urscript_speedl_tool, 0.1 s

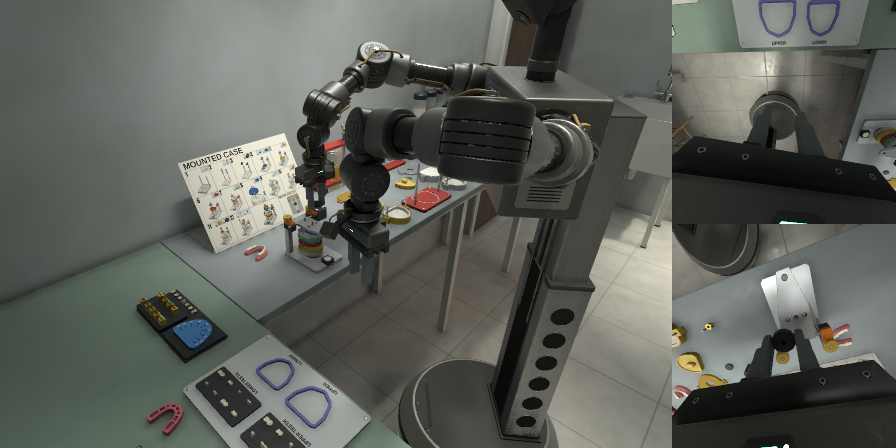R -58 575 1129, 1 100 0, -76 1 -65, 29. L 48 505 686, 0 100 0, -52 0 86, 32. Base. Camera 755, 0 50 87, 100 0 0

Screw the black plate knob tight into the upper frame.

speedl(in_tool([0.013, 0.043, 0.018, 0.04, 0.00, -0.28]), a=5) # right
rq_move(254) # right
speedl(in_tool([0.000, 0.000, 0.000, 0.00, 0.00, 0.00]), a=5) # left
rq_move(180) # left
set_base([0.000, 0.000, 0.00])
